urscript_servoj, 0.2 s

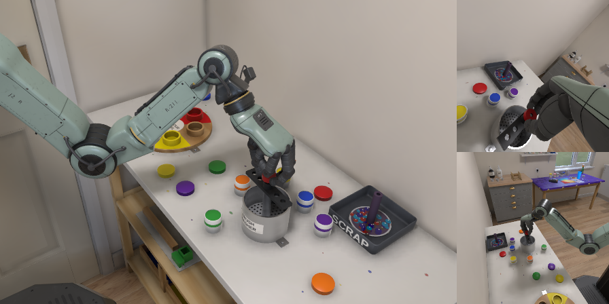R joints 31 30 104 -23 -103 28, 575 -372 167, 1 0 -100, 34 -94 0, 21, tips 18 36 148, 30 77 150, 9 75 150, -14 52 67. Torso joints 625. Base. Camera 78 -927 796, 45 65 -61, 83 -56 2
servoj([0.5440, 0.5210, 1.8215, -0.3986, -1.7893, 0.4876])
rq_move(210)
set_thumb([0.018, 0.036, 0.148])
set_index([0.030, 0.077, 0.150])
set_middle([0.009, 0.075, 0.150])
set_ring([-0.014, 0.052, 0.067])
set_torso([0.625])
set_base([0.000, 0.000, 0.0000])

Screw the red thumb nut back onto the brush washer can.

servoj([0.5159, 0.5433, 1.7829, -0.4815, -1.8305, 0.5939])
rq_move(243)
set_thumb([0.021, 0.056, 0.141])
set_index([0.029, 0.067, 0.146])
set_middle([0.008, 0.065, 0.146])
set_base([0.000, 0.000, 0.0002])
